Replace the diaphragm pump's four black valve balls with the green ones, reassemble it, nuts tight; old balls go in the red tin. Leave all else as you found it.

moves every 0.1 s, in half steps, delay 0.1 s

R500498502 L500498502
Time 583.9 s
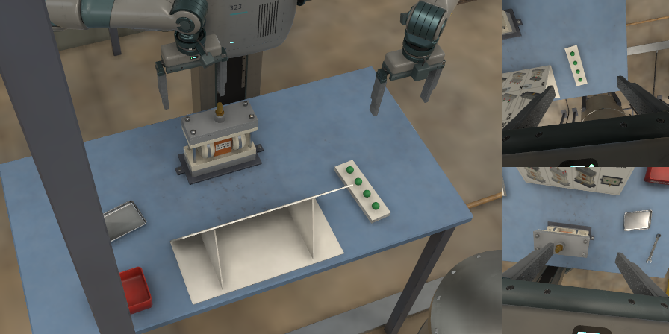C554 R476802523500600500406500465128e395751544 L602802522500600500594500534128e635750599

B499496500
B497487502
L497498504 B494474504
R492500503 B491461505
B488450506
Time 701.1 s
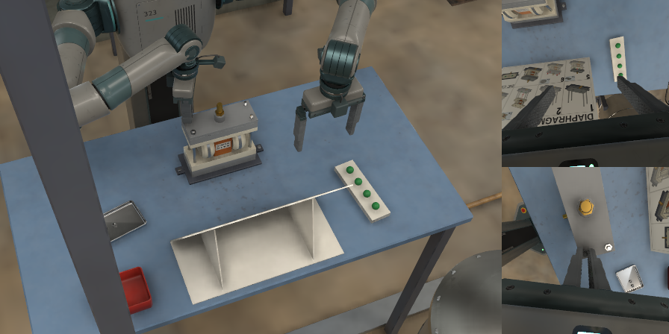C554 R470838538500600500496500400012e399790497 L555811501500600500592500540128e571758584

hold
R500498502500500500510
hold
hold
hold
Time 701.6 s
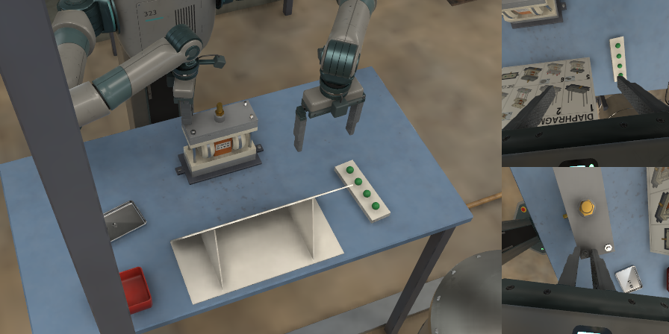C554 R470838537500600500497500400022e399790497 L555811501500600500592500540128e571758584

R497500504500516500500e487474504
R498500502500558500500e479450509
R498498502498600500500
R498498502498628498500e478444513
R498498502498638498500
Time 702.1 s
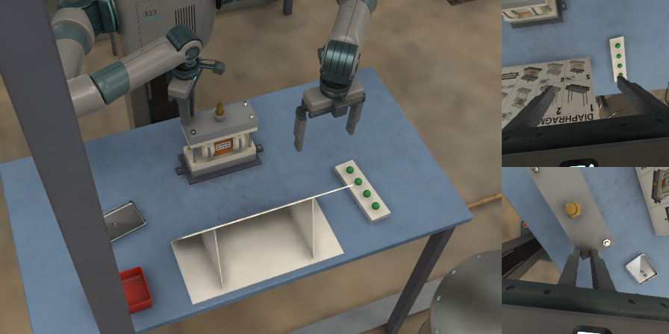C554 R470838538499600500464500407022e397784499 L555811501500600500592500540128e571758584

R498498502500642498500
R498498502500642500500e488458512
R500498502500640500500
R500498502500640500500
R500498502500640500500
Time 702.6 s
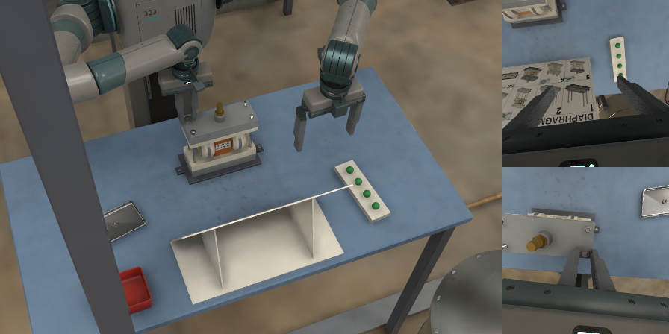C554 R470838538500600500401500488022e394773502 L555811501500600500592500540128e571758584

R498498502500642498500
R498498502500642498500
R498496502498642500500
R498498502500642500500
R500498502498644500500e495454521
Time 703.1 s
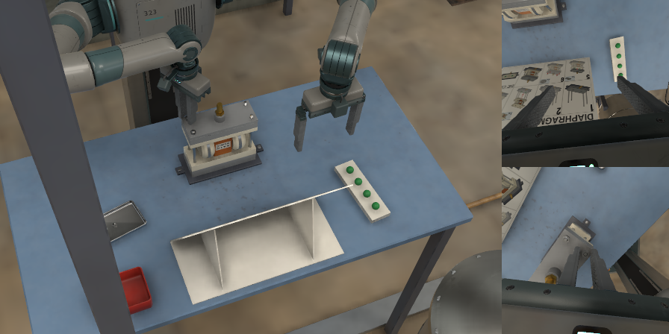C554 R470838538500600500429500570022e393767504 L555811501500600500592500540128e571758584

R500498502498644500500
R500498502498644500500e496448528
R500498502500642500500
R498498502500642500500
R498498502500642500500e500448530
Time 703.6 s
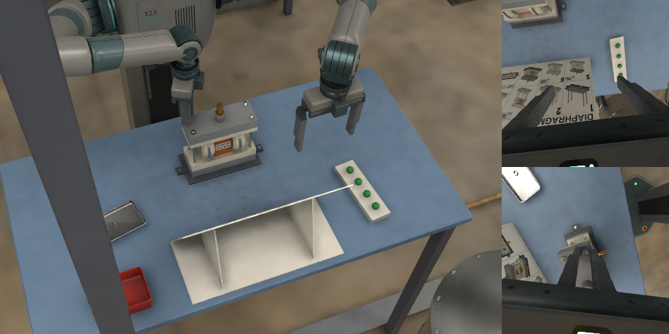C554 R470838538499600500531500595022e392755510 L555811501500600500592500540128e571758584

R498498502498644500500
R500498502498644500500
R500498502498644500500
R500496502498642500500e508444544
R498496502498642500500
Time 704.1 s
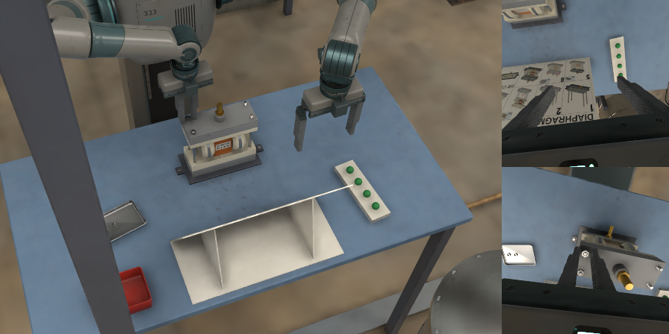C554 R470838538500600500594500534022e392746516 L555811501500600500592500540128e571758584

R498496502498642500500
R498498502498630500500
R500498502500590500500
hold
R498498502500516498500
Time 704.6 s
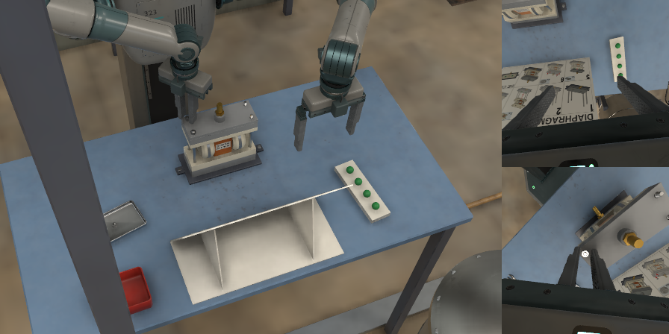C554 R470838538500600500587500451022e394734526 L556811501500600500592500540128e571758584

R498500502500504500484
hold
hold
hold
R500498502500486500500
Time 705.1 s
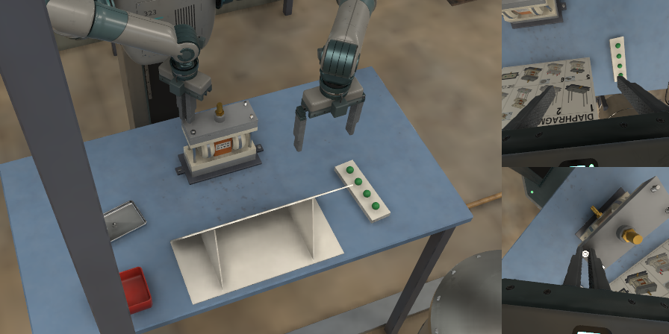C554 R470838538500600500585501447012e394734527 L555811501500600500592500539128e571758584

R500498502500446500500e495522477
R500498502500404498500
R500498502500374498500
R500498502500362498500
R500498502500358500500e491564448
